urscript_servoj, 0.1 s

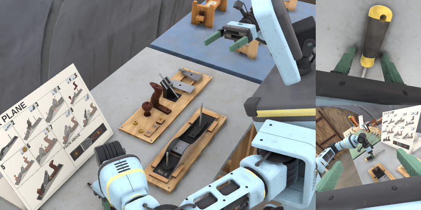R joints 77 47 -18 138 -87 54 22, 394 -93 345, 31 94 -15, 90 -34 -27, 110. L joints 107 71 -87 104 -95 85 -157, 469 418 16, -1 1 -100, 17 99 0, 52. Torso joints 407. Base. Camera -51 990 1025, 42 -65 -63, -84 -54 0
servoj([1.3426, 0.8221, -0.3153, 2.4098, -1.5132, 0.9508, 0.3841]) # right
rq_move(0) # right
servoj([1.8623, 1.2395, -1.5212, 1.8092, -1.6516, 1.4854, -2.7410]) # left
rq_move(133) # left
set_torso([0.407])
set_base([0.000, 0.000, 0.0000])

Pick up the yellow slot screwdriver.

servoj([1.8613, 1.2392, -1.5213, 1.8088, -1.6523, 1.4841, -2.7409]) # left
rq_move(226) # left
